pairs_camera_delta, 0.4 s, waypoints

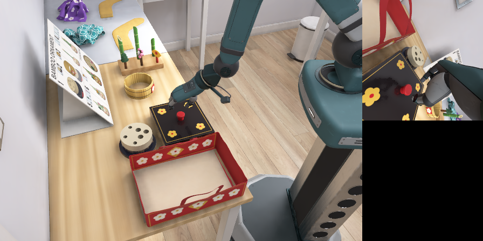R -4 -50 986, -16 40 90, -96 16 -24, 24, tips 16 20 124, 15 74 125, 7 44 74. Base. Camera 780, 0 -70 -71

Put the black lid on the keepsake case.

position x=-26 y=-59 z=-53 rotation rx=-2.9 ry=-5.4 rz=+11.5 grip=-1 thumb thumb_x=+0 thumb_y=+0 thumb_z=+0 middle middle_x=+0 middle_y=+0 middle_z=+0 | base forward=+0 left=+0 turn_left=+0.0
